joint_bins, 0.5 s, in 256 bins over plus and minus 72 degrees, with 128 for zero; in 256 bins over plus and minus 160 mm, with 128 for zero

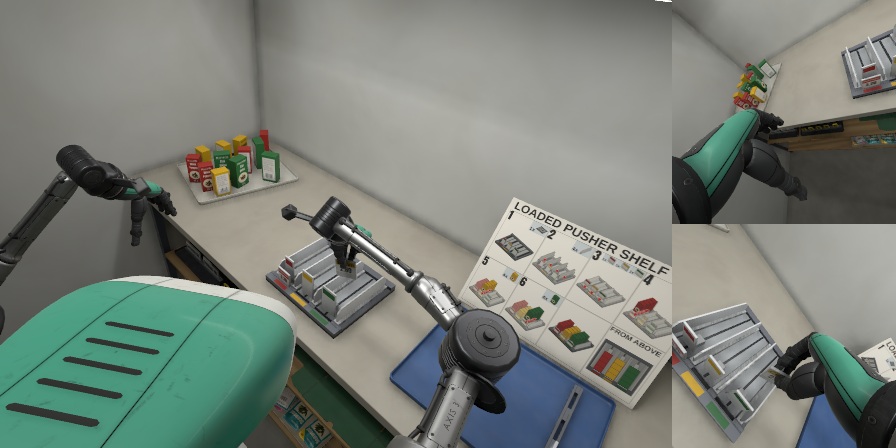R joints 111 23 -86 88 62 -89 68, 607 -34 154, 0 -7 -100, 99 -11 1, 1, tips 15 38 124, 24 54 125, 6 54 125, -10 42 56, -22 42 51. L joints 57 74 -9 113 75 -97 24, 481 377 227, 0 0 -100, -100 0 0, 96, tips 15 12 123, 21 -106 124, 4 -106 125, -12 -107 122, -28 -104 102. Torso joints 188. Base. Camera -56 -194 772, 77 22 -60, 32 -95 6

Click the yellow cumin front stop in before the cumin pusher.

127 92 125 104 125 106 159 0 128 128 128 128 128 128 128 128 128 128 128 128 128 128 128 128 128 128 128 128 128 128 255 128 128 128 128 128 128 128 128 128 128 128 128 128 128 128 128 128 128 128
